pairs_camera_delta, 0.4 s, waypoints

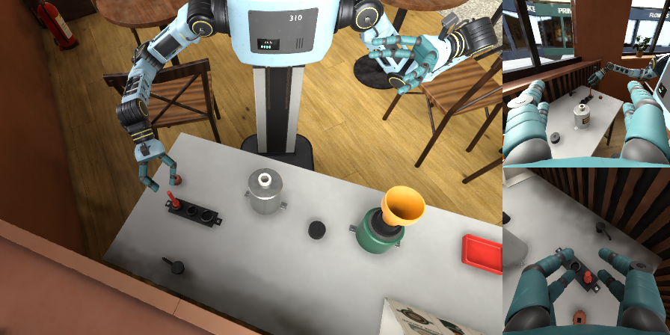R -262 46 895, 33 92 21, -92 37 -15, 33, tips 19 -25 131, 19 25 131, -19 25 131, -19 -25 131. L 323 -237 695, -95 32 -5, -29 -81 51, 112, tips 19 66 131, 19 -66 131, -19 -66 131, -19 66 131. Base. Camera 960, -5 -51 -86

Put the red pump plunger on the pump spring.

R: position x=-4 y=+5 z=+8 rotation rx=+0.0 ry=-0.1 rz=-0.3 grip=-1 index index_x=+0 index_y=+0 index_z=+0 middle middle_x=+0 middle_y=+0 middle_z=+0 ring ring_x=+0 ring_y=+0 ring_z=-1 | L: position x=+0 y=+0 z=+0 rotation rx=-0.1 ry=+0.0 rz=+0.0 | base forward=+0 left=+0 turn_left=+0.0
